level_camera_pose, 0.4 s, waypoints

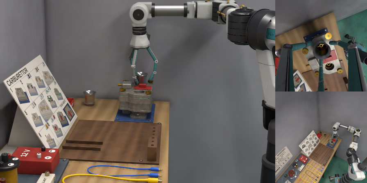R 25 512 1948, 5 100 7, 57 3 -82, 67, tips 0 -40 199, 35 20 200, -35 20 199. Base. Camera 644, 1 28 96, 100 -2 0
R506628737505600507557503418067t500500500i500500500m500500500 B500500500

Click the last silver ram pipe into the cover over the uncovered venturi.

R506620737505600507557503418070t500498500m499501500
